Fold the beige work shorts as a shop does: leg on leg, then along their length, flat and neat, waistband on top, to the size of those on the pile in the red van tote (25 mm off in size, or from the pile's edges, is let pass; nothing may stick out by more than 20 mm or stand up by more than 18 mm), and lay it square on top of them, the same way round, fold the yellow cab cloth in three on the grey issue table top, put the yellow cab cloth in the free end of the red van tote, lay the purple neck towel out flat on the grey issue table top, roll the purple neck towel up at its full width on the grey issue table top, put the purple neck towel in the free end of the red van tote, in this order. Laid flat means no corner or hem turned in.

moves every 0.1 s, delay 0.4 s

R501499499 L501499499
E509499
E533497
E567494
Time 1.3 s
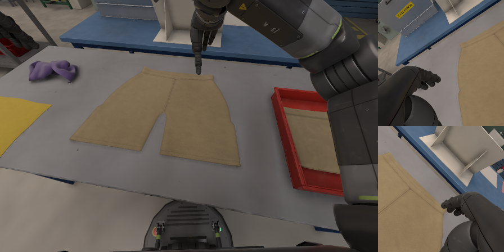C557 R509558348500600500498500600096t515488623i521606624m504606625r487607622l472604602e581540305 L416538313500600500502500400096t515512623i521394624m504394625r487393622l472396602e369533244 E498547

E600492
E623490
E632489
E626489
E604491
E569494
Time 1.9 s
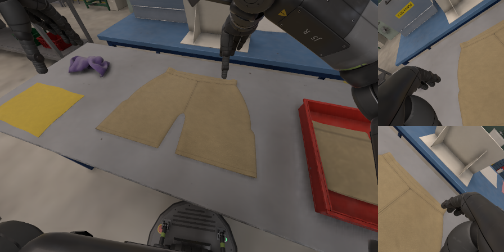C555 R542559341500600500525500597096t515488623i521606624m504606625r487607622l472604602e599541280 L443538333500600500475500403096t515512623i521394624m504394625r487393622l472396602e378534279 E515546

hold
hold
hold
hold
hold
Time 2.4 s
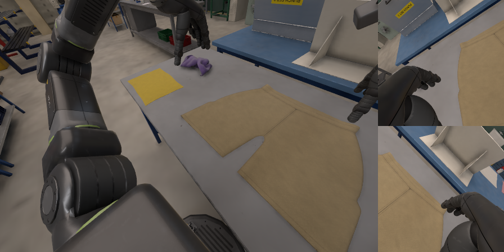C550 R595561302500600500573500568096t515488623i521606624m504606625r487607622l472604602e611543220 L507541348500600500427500432096t515512623i521394624m504394625r487393622l472396602e424536337 E547543

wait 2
E492500
E473501
E444502
E413503
E384503
E361504
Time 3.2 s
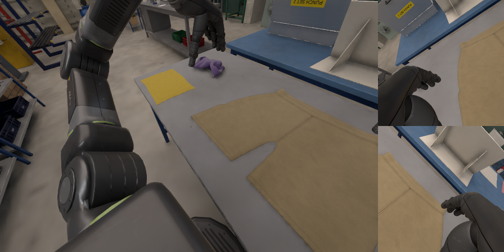C550 R597561301500600500574500567096t515488623i521606624m504606625r487607622l472604602e611543218 L509541347500600500426500433096t515512623i521394624m504394625r487393622l472396602e426536338 E548543

E343504
E334505
E332505
E339505
E353504
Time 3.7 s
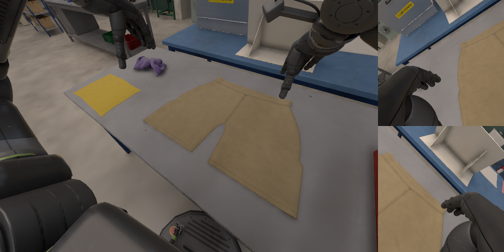C553 R547559339500600500530500595096t515488623i521606624m504606625r487607622l472604602e601542275 L448539335500600500470500405096t515512623i521394624m504394625r487393622l472396602e381534285 E517544

E374503
E401503
E432502
hold
hold
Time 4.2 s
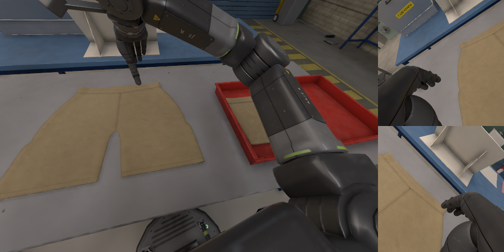C553 R449559336500600500449500586096t515488623i521606624m504606625r487607622l472604602e533541333 L386539259500600500551500414096t515512623i521394624m504394625r487393622l472396602e379534176 E469545

hold
hold
hold
hold
hold
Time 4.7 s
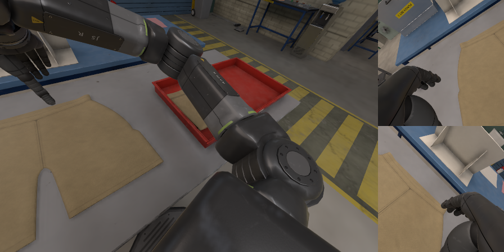C552 R420559316500600500426500567096t515488623i521606624m504606625r487607622l472604602e501542338 L382539224500600500574500433096t515512623i521394624m504394625r487393622l472396602e400534142 E451546

E507501
E530503
E561505
E590508
E603509
E596509
E568506
hold
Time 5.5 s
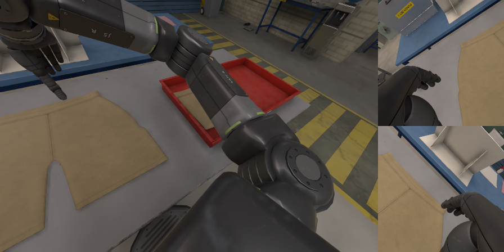C554 R433559327500600500436500577096t515488623i521606624m504606625r487607622l472604602e516541337 L383539241500600500564500423096t515512623i521394624m504394625r487393622l472396602e389534158 E460547

hold
hold
hold
hold
hold
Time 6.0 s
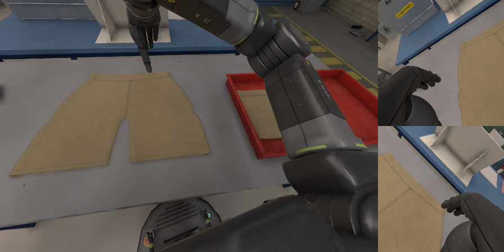C558 R476558346500600500470500596096t515488623i521606624m504606625r487607622l472604602e557540324 L396537286500600500530500404096t515512623i521394624m504394625r487393622l472396602e370533207 E482549

hold
B501504502
B503513506
L500499499 B506526511
B509537515
B512547519
B513554523
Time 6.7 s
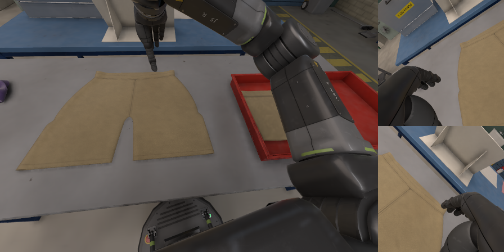C558 R477558346500600500471500596096t515488623i521606624m504606625r487607622l472604602e555540323 L397537287500600500529500404096t515512623i521394624m504394625r487393622l472396602e368533208 E483549

B514558525
B514558525
B513557524
B512553523
B511546520
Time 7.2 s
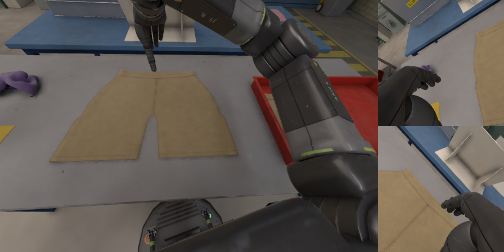C558 R477558346500600500471500596096t515488623i521606624m504606625r487607622l472604602e553540323 L397538287500600500529500404096t515512623i521394624m504394625r487393622l472396602e366533207 E483549

B509536516
B506525511
B503513505
hold
hold
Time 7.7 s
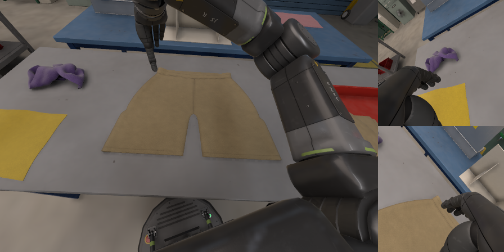C558 R478557346501600500471500596096t515488623i521606624m504606625r487607622l472604602e557540323 L398538287501600500529500404096t515512623i521394624m504394625r487393622l472396602e369532208 E483549

hold
hold
hold
hold
hold
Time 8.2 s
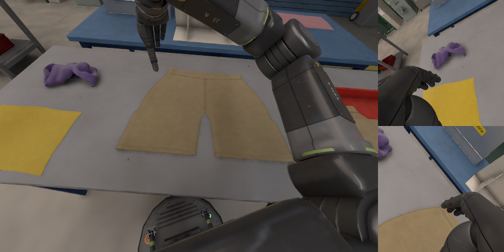C558 R478557346500600500471500596096t515488623i521606624m504606625r487607622l472604602e558540323 L398537287500600500529500404096t515512623i521394624m504394625r487393622l472396602e369532209 E483549

hold
R502499499 L502498499
R500500499499500501500
R497502497498500502500 L500499499
R494504495495499503500e499501500
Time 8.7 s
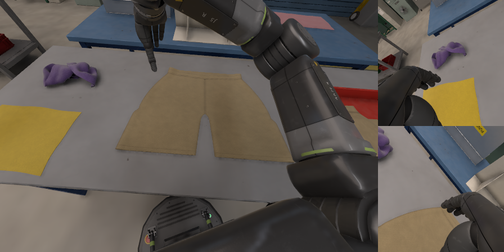C558 R477558346500600500471500596096t515488623i521606624m504606625r487607622l472604602e558540323 L397537287500600500529500404096t515512623i521394624m504394625r487393622l472396602e370533208 E483549

R491506493493499505500e499501500
R488508491490500508500e500501500
R485510488487500510500e500506501
R482511486484500512500e499506501
R479511483481501513500e499506501
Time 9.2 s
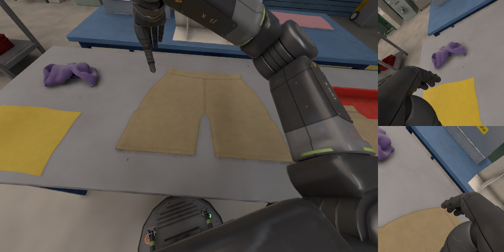C558 R475559345498600496471504596096t515488623i521606624m504606625r487607622l472604602e557540323 L397537287500600500529500404096t515512623i521394624m504394625r487393622l472396602e370533208 E483549

R476509480477503515500e500506500
R473506478474504517500e500507500
R472502478471506519500e499509501
R471498479468509520500e499510501
R470492481464511521500e500511501
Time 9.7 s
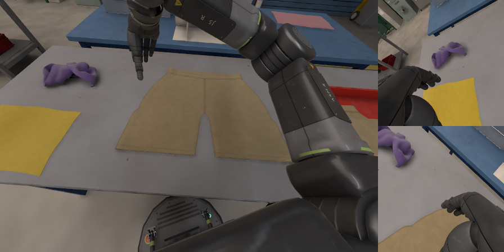C558 R465564338480594471469522593096t515488623i521606624m504606625r487607622l472604602e557543323 L397537287500600500529500404096t515512623i521394624m504394625r487393622l472396602e370533208 E483549

R470484485461514521500e500510500
R471479492457516521500e498511501
R472473502454519521500e499511500
R474471513451522521500e500513500
R478469526448524520500e500513500
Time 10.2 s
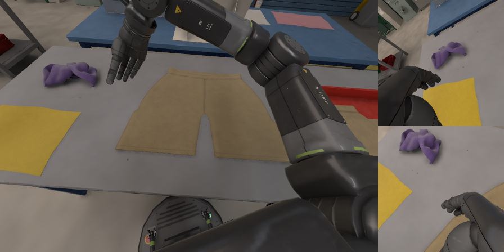C558 R449562326448556436468557576096t515488623i521606624m504606625r487607622l472604602e557547324 L397537287500600500529500404096t515512623i521394624m504394625r487393622l472396602e370533208 E483549

R484472540446526519500e500514500
R490476555443528519500e500514500
R497484568442530518500e500514499
R506496579440531517500e500514499
R516508589440533517500e500512499
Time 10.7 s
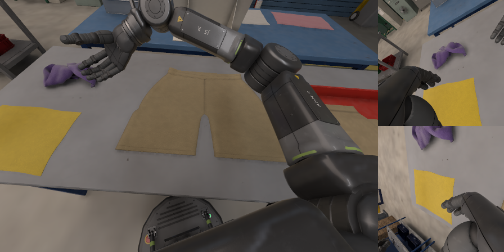C558 R435547332419480445460588527096t515488623i521606624m504606625r487607622l472604602e557553324 L397537287500600500529500404096t515512623i521394624m504394625r487393622l472396602e370533208 E483549

R528520599442538517500e500506499
R540527601446541516500
R542512584457539517500
R537491558469535516500e494493501
R532479538476532514500e492489501
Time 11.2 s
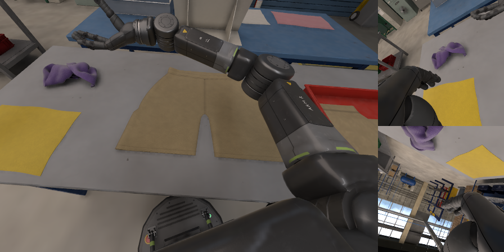C558 R437542372425442533434569472096t515488623i521606624m504606625r487607622l472604602e557558323 L397537287500600500529500404096t515512623i521394624m504394625r487393622l472396602e370533208 E483549

R531483527477529511500e492489501
R530491519476526509500e491490500
R528499511475524507500e490490500
R527507504473521505500e492491500
R530522503470517506500e497497500
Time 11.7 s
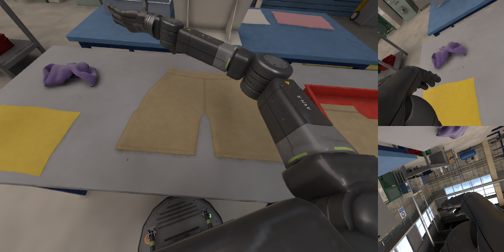C558 R456545407478470593406533489096t515488623i521606624m504606625r487607622l472604602e554555323 L397537287500600500529500404096t515512623i521394624m504394625r487393622l472396602e370533208 E483549

R534535506468514509500
R534542506467511511500
R530542501468509511500
R525537495470506511500
R520532491472505510500
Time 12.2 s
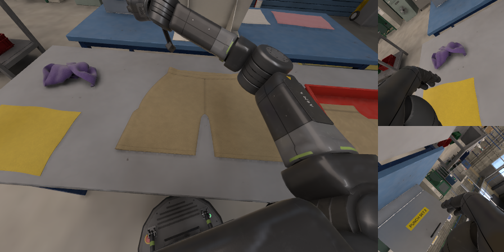C558 R472552413514514598403522510096t515488623i521606624m504606625r487607622l472604602e553553324 L397537287500600500529500404096t515512623i521394624m504394625r487393622l472396602e370533208 E483549

R517527489475504510500
R512523487477503509500
R510518487480502508500
R508514488483501507500e503501500
R507511489485501507500
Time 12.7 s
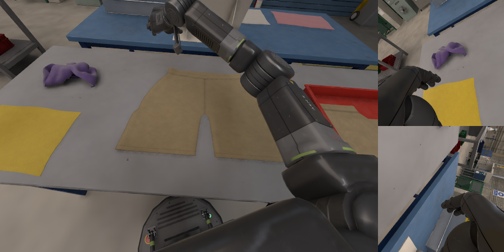C558 R484572411518562576402511514096t515488623i521606624m504606625r487607622l472604602e556556323 L397537287500600500529500404096t515512623i521394624m504394625r487393622l472396602e370533208 E483549

R505508490488500506500
R504505492490500505500
R503503494493500503500
hold
hold
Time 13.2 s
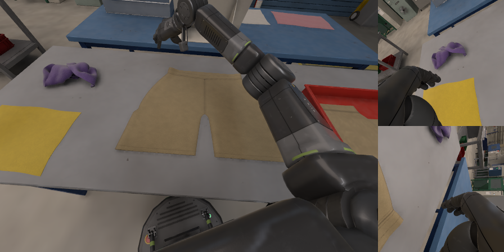C558 R487582404510584553401503515096t515488623i521606624m504606625r487607622l472604602e558558323 L397537287500600500529500404096t515512623i521394624m504394625r487393622l472396602e370533208 E483549

hold
hold
hold
R502498499
hold
R503498498
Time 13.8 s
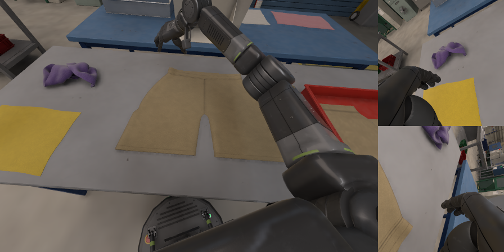C558 R488583402507588547401500515096t515488623i521606624m504606625r487607622l472604602e558559323 L397537287500600500529500404096t515512623i521394624m504394625r487393622l472396602e370533208 E483549

R502498499
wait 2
R501500499t500501500i500499500r500499500 L504502500500503500500t500499500i500501500r500501500
R501501499t500502501i500498501m500498500r500498500l500499501 L508506501500506500500t500498501i500502501m500502500r500502500l500501501
R501503500t500507502i500496501m500496500 L512512502500511500500t500493502i500504501m500504500
R500504501t500502501i500498501m500497500r500498500l500498501 L514515503500514500500t500498501i500502501m500503500r500502500l500502501
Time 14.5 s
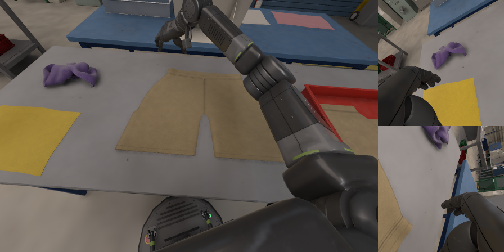C558 R488583402507588547401500515096t515488623i521606624m504606625r487607622l472604602e559559323 L397537287500600500529500404096t515512623i521394624m504394625r487393622l472396602e370533208 E483549

R500505501 L515517503500516500500r500502500
R500505501t499500500i500499500m500498500r500498500 L515517503500516500500t499500500i500501500m500502500r500502500
R501505501t500505501i500497501m500499500r500498500l500499501 L516517503501516500500t500499500r500502500l500501501
R501505501t500502500i500499500m500498500l500501500 L517517503501515500500t500498500i500501500m500503500r500503500l500499500
R501505501t500504501i500498501r500498500l500498501 L516518503500515500500t500497500i500501500m500501500l500502501
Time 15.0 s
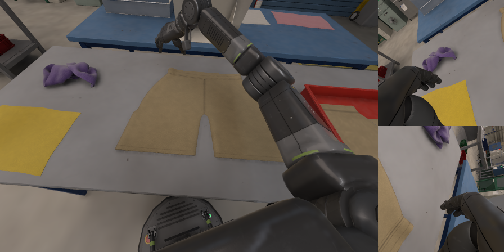C558 R488585403507588547401500515096t515492624i521603625m504603625r488604622l472602603e558559323 L402544288500600500511499401096t515508624i521397625m504397625r488396622l472398603e369535207 E483549

R501504501t500510502i500494501m500496500r500497500l500497502 L516518503500516500500t500491502i500505501m500503500r500503500l500503502
R500504501t500500499i500501499m500497500l500498501 L515518503500516500500t500498500i500501500m500501500l500502501
R500504500t500499499i500500499m500497500r500497500l500499501 L516517503500516500500t500492501i500504501m500503500r500502500l500501501
R500505500t500499500i500501500m500498500 L516517503500516500500t500503499i500500499
R501505501t500513501i500494501m500495500r500497500l500498501 L516517504500516500500t500498500i500502500m500502500r500503500l500502501
